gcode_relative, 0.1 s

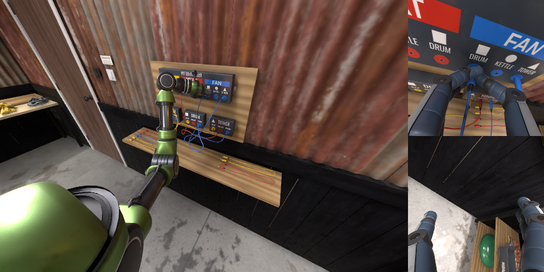R 383 -244 738, 85 -24 -47, 23 -63 74, 126, tips 0 -75 146, 12 74 147, -12 74 147. L 751 359 1288, 87 -9 -48, 2 -98 21, 0, tips 0 5 143, 12 2 142, -12 -14 147. Base. Head 27 34. Camera 110 42 1515, 73 38 -57, 46 -89 0

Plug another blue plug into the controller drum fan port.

G4 P0
